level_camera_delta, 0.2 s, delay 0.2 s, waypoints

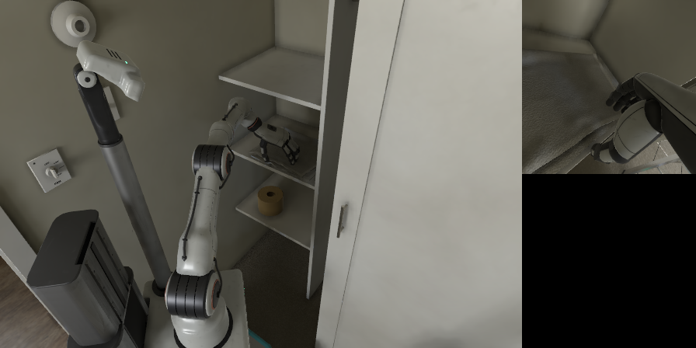R 42 898 1196, 9 100 -1, 99 -9 -8, 90, tips 21 11 176, 30 122 178, 5 122 178, -18 123 173, -39 126 155. Camera 1798, -3 64 77, 100 4 0

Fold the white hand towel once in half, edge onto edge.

R518504483504538503499t500500500i500500500m500500500r500500500l501499500
